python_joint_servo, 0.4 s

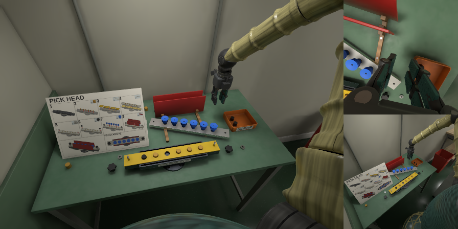R joints 143 39 -2 101 136 43 19, 690 -531 1005, 0 0 -100, -19 -98 0, 32. Torso joints 723. Base. Head -22 44. Camera 127 -32 1575, 67 -27 -70, -38 -93 0
arm.servo_j([2.492, 0.679, -0.040, 1.763, 2.365, 0.753, 0.331])
arm.gripper.move(0.032)
torso.move(0.723)
base.move(0.000, 0.000, 0.000)
head.move(-0.384, 0.768)

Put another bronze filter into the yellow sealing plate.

arm.servo_j([2.411, 0.552, 0.091, 1.727, 2.436, 0.767, 0.425])
